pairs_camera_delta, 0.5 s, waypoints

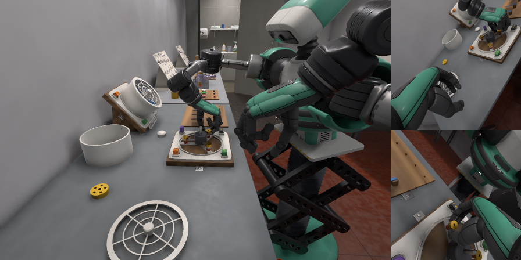R 50 0 756, 2 91 42, 97 -13 22, 19, tips 15 29 125, 24 63 125, 7 63 126, -10 40 65, -21 39 58. L 127 32 364, 2 90 44, 87 20 -44, 24, tips 15 -27 124, 24 -67 125, 6 -66 125, -10 -41 66, -21 -39 60. Camera 1237, -1 -90 -43

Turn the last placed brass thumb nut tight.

R: position x=-1 y=+0 z=+1 rotation rx=+1.0 ry=+16.4 rz=+7.9 grip=-19 thumb thumb_x=+3 thumb_y=+31 thumb_z=-12 index index_x=-2 index_y=-13 index_z=-5 middle middle_x=-1 middle_y=-12 middle_z=-6 ring ring_x=+0 ring_y=+1 ring_z=-5 little little_x=+1 little_y=+1 little_z=-3 | L: position x=+0 y=+0 z=+0 grip=+1 thumb thumb_x=+0 thumb_y=+1 thumb_z=+0 middle middle_x=+0 middle_y=+0 middle_z=+0 little little_x=+0 little_y=+0 little_z=+0
